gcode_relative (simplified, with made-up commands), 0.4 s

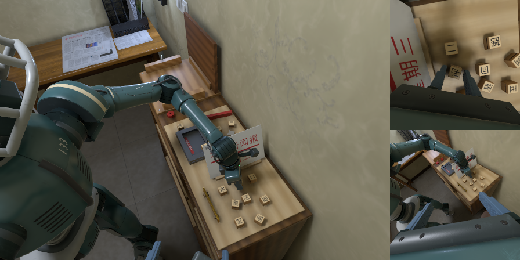R 429 -96 1230, -10 76 -64, 99 5 -10, 110. L 510 268 877, 26 4 -96, 13 -99 0, 40. Base. Camera 497 -215 1697, -18 65 -74, 98 17 -8

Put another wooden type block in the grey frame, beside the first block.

T2 G91 G1 X0.1 Y0.0 Z-0.5 A0.0 B0.0 C0.0 S0.0
